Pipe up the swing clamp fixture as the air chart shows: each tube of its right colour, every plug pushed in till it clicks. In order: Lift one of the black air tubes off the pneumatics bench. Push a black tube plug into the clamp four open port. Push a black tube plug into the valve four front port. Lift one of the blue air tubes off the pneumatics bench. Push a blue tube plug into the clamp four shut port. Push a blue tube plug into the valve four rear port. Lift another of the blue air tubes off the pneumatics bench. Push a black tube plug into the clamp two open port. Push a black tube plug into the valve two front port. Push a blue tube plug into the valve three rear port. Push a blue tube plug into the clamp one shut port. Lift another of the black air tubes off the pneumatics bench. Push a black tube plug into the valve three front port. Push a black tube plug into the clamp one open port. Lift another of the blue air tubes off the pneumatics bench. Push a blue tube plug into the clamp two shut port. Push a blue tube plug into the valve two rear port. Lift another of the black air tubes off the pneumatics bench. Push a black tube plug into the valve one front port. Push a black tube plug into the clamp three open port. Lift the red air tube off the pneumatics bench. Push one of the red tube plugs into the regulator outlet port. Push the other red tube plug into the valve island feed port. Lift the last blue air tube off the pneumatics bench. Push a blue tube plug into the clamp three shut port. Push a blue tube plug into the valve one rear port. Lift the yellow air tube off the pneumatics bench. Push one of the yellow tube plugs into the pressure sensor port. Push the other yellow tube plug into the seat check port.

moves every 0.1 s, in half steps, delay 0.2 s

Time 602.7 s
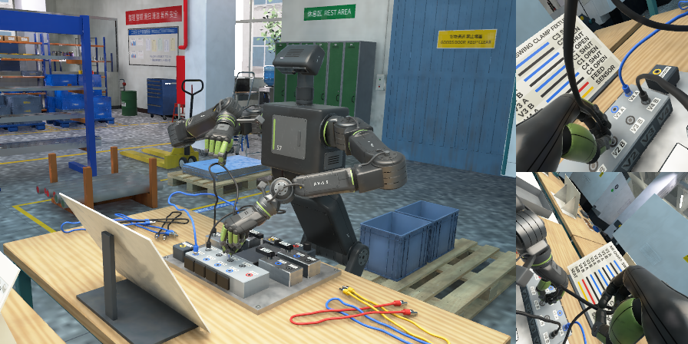C513 R473576593488595470491469405000t517534607i519550608m507545563r490543556l478542551e431567681 L484629564481598506592515537000t516459623i525437626m506450622r490457556l478459551e591569564

L500494504
R500498504 L499490504
hold
Lt501489496i497516495m500497502
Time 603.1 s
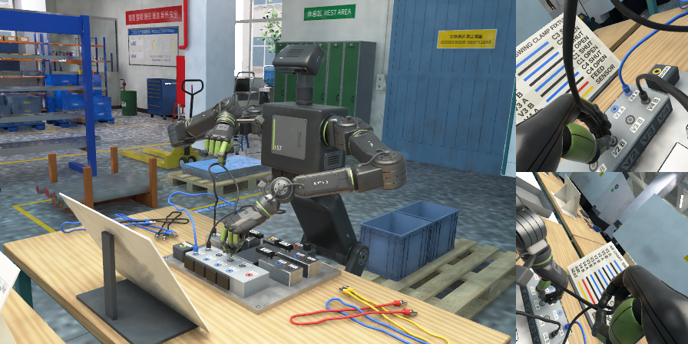C513 R473576592488595470491469405000t517534607i519550608m507545563r490543556l478542551e431567681 L485629564482598506592514537000t516459623i525437626m506449622r490457556l478459551e591568564

hold
Li496517494
Li496514495
L501496503t502491497i496513495m501496502
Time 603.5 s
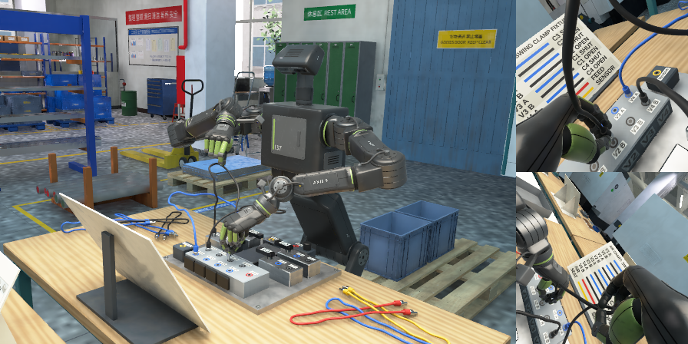C513 R473576593488595470491469405000t517534607i519550608m507545563r490543556l478542551e431567681 L484628564482598506592515537000t515459623i526438626m506448623r490457556l478459551e591568564

L506496502499500502500t502492497
L508498501m501495502
L506500500501500503500i497513496
L504502501
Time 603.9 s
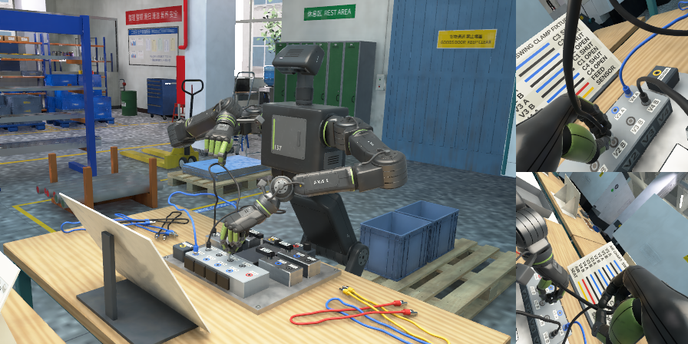C513 R473576593488595470491469405000t517534607i519550608m507545563r490543556l478542551e431567681 L485628564481598506592515537001t515459623i525437626m506449623r490457556l478459551e592568564

L501504503t502491497i497514496
L501504503
L499506504
L501506503
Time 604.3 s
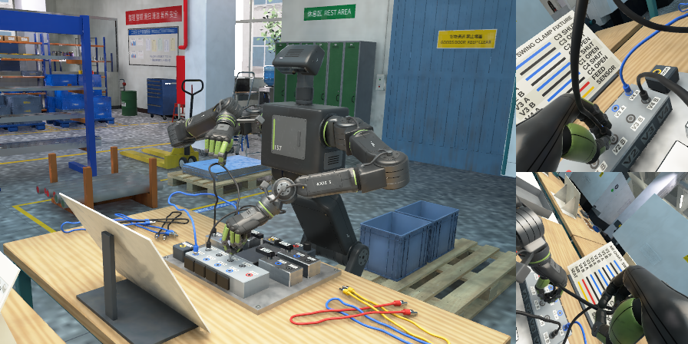C513 R473576593488595470491469405000t517534607i519550608m507545563r490543556l478542551e431567681 L486629564480598507592516537001t515458623i526437627m506448623r490457556l478459551e592569565

Lt502493498i496513496
Lt502494498i496512496
Lt502495498
Li497512496
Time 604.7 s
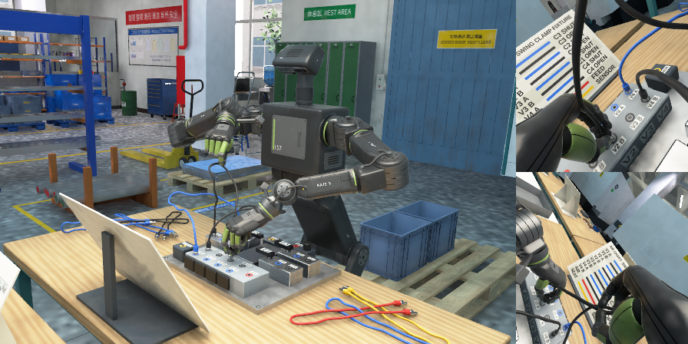C513 R473576593488595470491469405000t517534607i519550608m507545563r490543556l478542551e431567681 L486630564480598507592516537001t515459623i525437627m506448623r490457556l478459551e592569565

Lt501495498
L501504503t502493498i497513496
L501508503t502491497i497514495
L501510503t502490497i497515495m500496503
